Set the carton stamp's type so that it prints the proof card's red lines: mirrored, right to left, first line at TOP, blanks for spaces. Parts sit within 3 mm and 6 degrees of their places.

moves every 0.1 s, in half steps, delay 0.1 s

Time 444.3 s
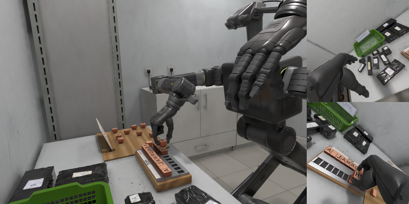C512 R507580431500600500407500464012t515527624i516565625m506544565r491541557l479540552e509536519 L548521341500600500592500539096t515512623i521394624m504394625r487393622l472396602e635516343

R510502490m500501498r499501499l500501499
R502500502
hold
Rr500502499l500501500
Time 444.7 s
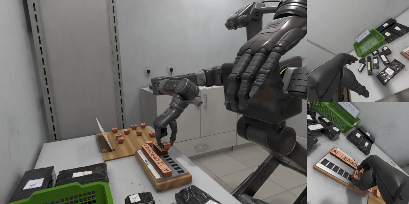C512 R509581429500600500407500464013t515527624i516565625m506545563r490542557l478541551e509536515 L548520341500600500592500539096t515512623i521394624m504394625r487393622l472396602e635516343

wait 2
R498514504
R498530506500502500500
R498536506
R500532504t501510498i501490498
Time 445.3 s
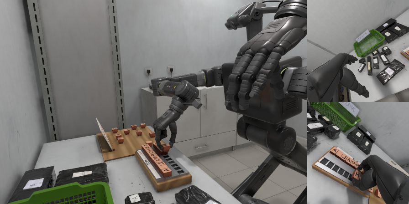C512 R509584429500600500407500464013t515527624i516565625m506545563r490543556l478542551e509538515 L548521341500600500592500539096t515512623i521394624m504394625r487393622l472396602e635516343

R500526504t500503499i500497499
R502520504t500499500i500501500
R502512504t500499500
R502506502t500499500i500502500
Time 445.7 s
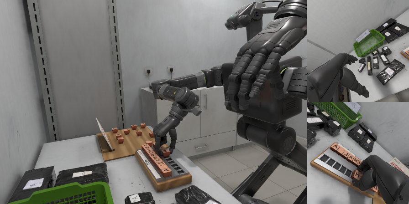C512 R509590430500600500407500464014t515526624i515566625m506545563r490543556l478542551e510542516 L548521341500600500592500539096t515512623i521394624m504394625r487393622l472396602e635516343

Rt500498500i500502500
R500492502t500494500i500506500m500500502r500499501l500499501
R500476504i500507500m500499506r500500503l500500503
R498458508t500497500r500498506l500499504e496474502
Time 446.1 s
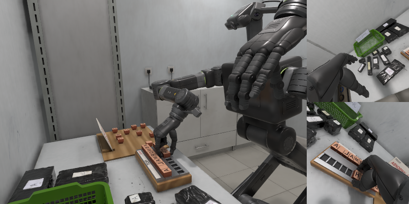C512 R509591430500600500407500465018t515523624i515569625m506545563r490543556l478542551e510542516 L548521341500600500592500539096t515512623i521394624m504394625r487393622l472396602e635516343

R491458524i500502500m500500506r500499503l501498506e496472520
R483468546500502500500m500500506r500498505e495480542
R470484573500504500500r500499505l500499502e496490572
R464496593500504500500m500500503l500500502e498496592
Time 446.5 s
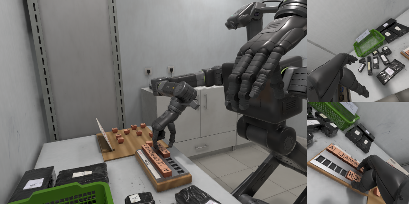C512 R507584434500600500406500465024t515520624i515574625m506544571r490541561l479540557e509538520 L548520341500600500592500539096t515512623i521394624m504394625r487393622l472396602e635515343

R460502601500504500500e504498602
R460502603500504500500m500500501r500500501e512498602
R460500601500504500500e520496602
R462504599500504500500l501499501
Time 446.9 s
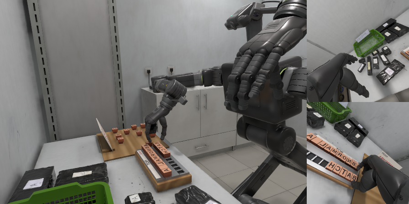C512 R499584452500600500405500468024t515520624i515574625m506544574r490540566l478540559e509537539 L548521341500600500592500539096t515512623i521394624m504394625r487393622l472396602e635516343

R468522583
R475536563502504500500
R487530536
R496514514
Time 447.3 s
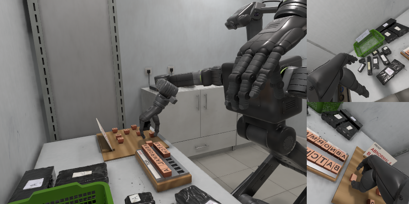C512 R492588468500600500405500470024t515520624i515574625m506544574r490540566l479539560e514538556 L548520341500600500592500539096t515512623i521394624m504394625r487393622l472396602e635516343

hold
hold
hold
R502518500t500503500i499498500
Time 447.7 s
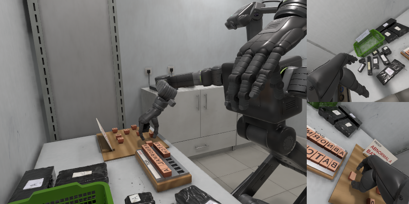C512 R491590470500600500404500470024t515520624i515574625m506544574r490540566l479539560e514539557 L548521341500600500592500539096t515512623i521394624m504394625r487393622l472396602e635516343

R502534500i500497500l500500499
R502538502t501508499i501492499m500500498r500500498l500501498
R500524502498500500500t500503500i500496500m499500500r499500500l500501500
R500512502t500503500i500496500r500500501l500500501
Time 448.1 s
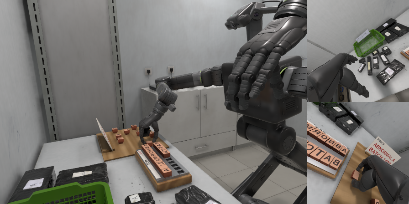C512 R491596470500600500404500470016t515525624i516569625m506543573r490540565l479539559e515542557 L548521341500600500592500539096t515512623i521394624m504394625r487393622l472396602e635516343

R500500502t499502500i499497500m500500501r500500501
R502470500t500503500i500496500e496482498
R504440496t500499500i499500500e492468496
R508420482500498500500t501504499i501496499r500500499l500500499e486462482
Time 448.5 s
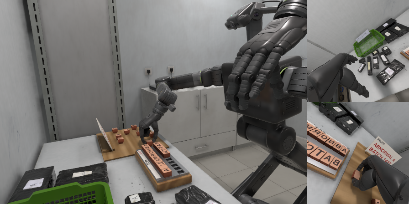C512 R491593470500600500404500471014t515526624i515567626m506543574r490540566l479539560e515542557 L548521341500600500592500539096t515512623i521394624m504394625r487393622l472396602e635516343

R517422462t501509498i501491498m500500497r500500497l501500497e481466462
R527442439500496500500t501513497i502488497
R536468419m500500497r500500497l501501497
R540488409500496500500t501512497i502488497m500500497r500500497l501500497
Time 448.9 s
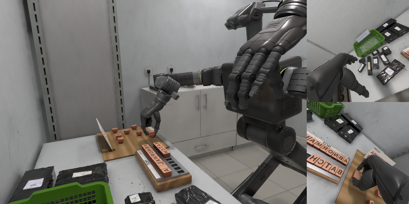C512 R495581461500600500405500469012t515528624i516566625m506543571r490540564l479539557e511535550 L548520341500600500592500539096t515512623i521394624m504394625r487393622l472396602e635516343

R538494407500496500500m500500497
R538498409500496500500m500500497r500500497l500500498e490498402
R540498411500496500500m500500497r500500497l500500498e496496402
R542498409498496502500e502496402
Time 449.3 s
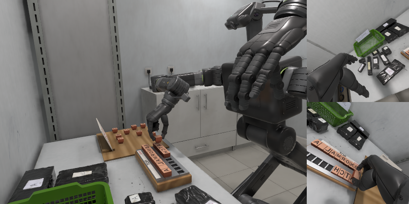C512 R503580442500600500406500466012t515528624i516566625m506544568r490540560l479539554e508536531 L548520341500600500592500539096t515512623i521394624m504394625r487393622l472396602e635516343

R540498413498496500500m500500497r500501497l500501498
R532502427498496500500
R523504446500496500500
R513506472m500501498r499501499l500501499
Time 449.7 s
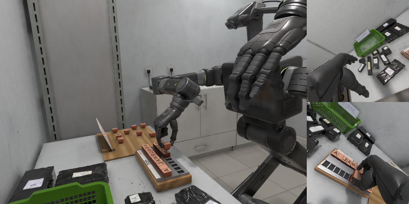C512 R510580426500600500407500464012t515528624i516566625m506544565r490541557l479540552e510535513 L548521341500600500592500539096t515512623i521394624m504394625r487393622l472396602e635515343

hold
hold
Rm500501499r500502499l500501499
hold
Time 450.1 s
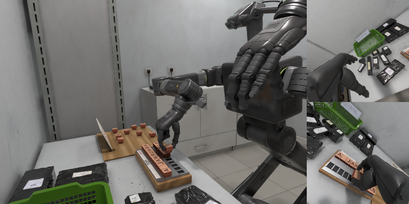C512 R511581423500600500407500463013t515528624i516566625m506545563r490541557l478541551e510536509 L548520341500600500592500539096t515512623i521394624m504394625r487393622l472396602e635515343

hold
R500514504500502500500
R500530506500506500500
R500538508
R500532506t501509498i500491498
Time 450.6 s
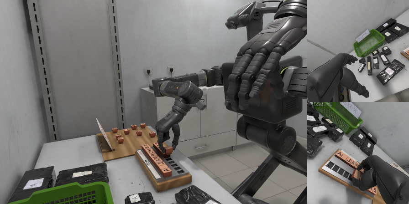C512 R511584424500600500406500465013t515528624i516566625m506545562r490543556l478542550e511538509 L548521341500600500592500539096t515512623i521394624m504394625r487393622l472396602e635515343

R500524504t500503499i500497499
R502520504t500499500i500501500
R502512502t500499500i501501500e500502500
R500506502t500498500i501502500e498498500
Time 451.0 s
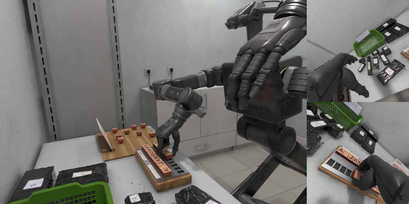C512 R511590424500600500406500466015t515527624i516567625m506545562r490543556l478542550e511541509 L548521341500600500592500539096t515512623i521394624m504394625r487393622l472396602e635515343

R500498502t500498500i500502500
R500494504t500495500i500505500m500499502r500499501l500499501
R500476504i499506500m500499505r500499502l501497503
R498460508i499504500m500499506r500498506l500499504
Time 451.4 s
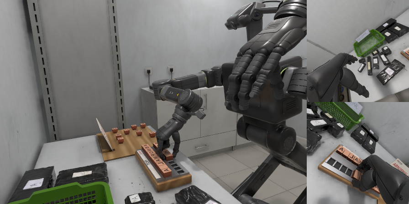C512 R511591424500600500406500466018t515524624i516569625m506545563r490543556l478542551e511541509 L548521341500600500592500539096t515512623i521394624m504394625r487393622l472396602e635516343

R489456524m500500506r500499504l501498504
R477468548500498500500m500500506r500499506l501499505
R460484573m500500505r500499505l501499504e488488582
R450496593m500499504l500500504e492492600
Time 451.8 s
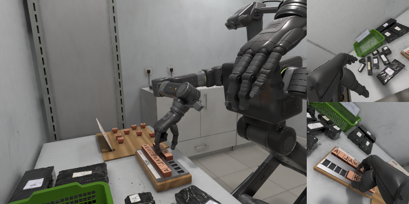C512 R509584428500600500406500465023t515521624i515573625m506544570r490541561l479539556e509538514 L548521341500600500592500539096t515512623i521394624m504394625r487393622l472396602e635516343

R446500603500498500500m500500502r500500502l500500502e500494612
R446500603r500500501e508496612
R446498601500498500500e514494610
R446498603500498500500e520496608
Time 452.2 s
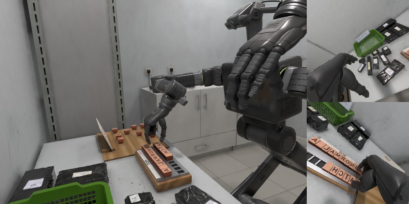C512 R498584447500600500407500464023t515521624i515573625m506544574r490540566l479539559e509536535 L548520341500600500592500539096t515512623i521394624m504394625r487393622l472396602e635515343

R444498603500498500500e528496607
R444498603500498500500e534494599
R444498603500498500500e538492593
R446498603500498500500e540492587
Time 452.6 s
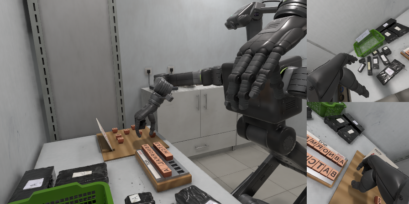C512 R486584467500600500407500463023t515521624i515573625m506544574r490540566l479539559e514535556 L548520341500600500592500539096t515512623i521394624m504394625r487393622l472396602e635515343

R444498603500498500500e544492583
R444498603500498500500
R446498601500498500500
R446500603500498500500
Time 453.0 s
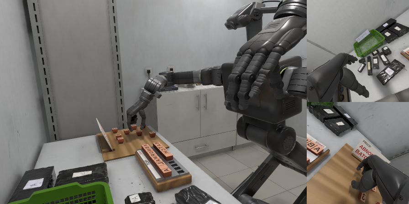C512 R475584486500600500408500461023t515521624i515573625m506544574r490540566l479539559e522534572 L548520341500600500592500539096t515512623i521394624m504394625r487393622l472396602e635516343

R446500603
R446504599500498500500
R454520581
R467536561500498502500
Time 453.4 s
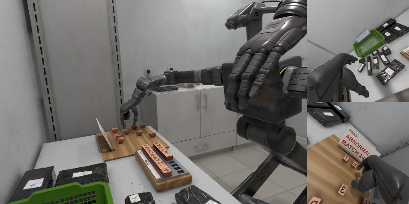C512 R464584506500600500408500460023t515521624i515573625m506544574r490540566l479539559e530533582 L548520341500600500592500539096t515512623i521394624m504394625r487393622l472396602e635516343

R483530534
R496514512
hold
hold
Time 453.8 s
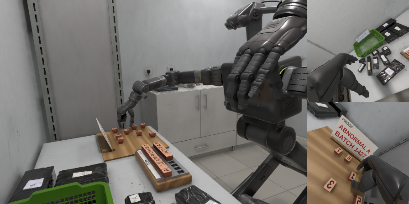C512 R459590514500600500409500459023t515521624i515573625m506544574r490540566l479539559e532534585 L548520341500600500592500539096t515512623i521394624m504394625r487393622l472396602e635516343

hold
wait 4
R502498498
hold
R502498500
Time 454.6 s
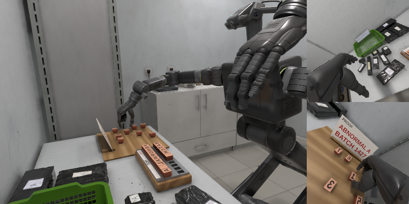C512 R459590514500600500409500459023t515521624i515573625m506544574r490540566l479539559e532534585 L548520341500600500592500539096t515512623i521394624m504394625r487393622l472396602e635516343

hold
hold
R502516502t500501500i500498500e498498498
R502534502t500505499i500494499m500500499r500500499l500500499
R502538500t500504500i500495500m499500500r500500501l501500500
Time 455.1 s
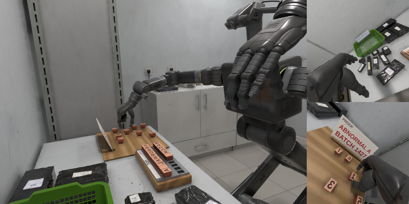C512 R459591514500600500409500459023t515521624i515573625m506544574r490540566l479539559e532534585 L548520341500600500592500539096t515512623i521394624m504394625r487393622l472396602e635516343

R502526500t500509500i500496500r500500501
R502514500t500502501i500497501m500500501r500500501l500500501
R502498500t500503500i500495500
R502470500t500499500i500497499
